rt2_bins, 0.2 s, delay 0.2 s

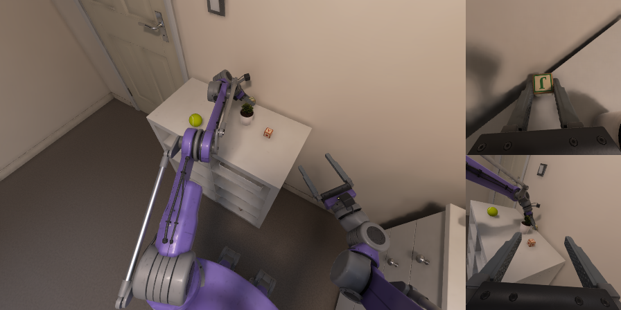R 418 -22 998, 65 76 -7, 74 -60 31, 80. L 762 381 795, 54 -37 -76, -57 -82 0, 33. Camera 18 37 1539, 45 28 -85, 53 -85 0

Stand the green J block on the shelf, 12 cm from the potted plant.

0 128 128 128 128 128 128 0 109 143 141 128 128 145 182
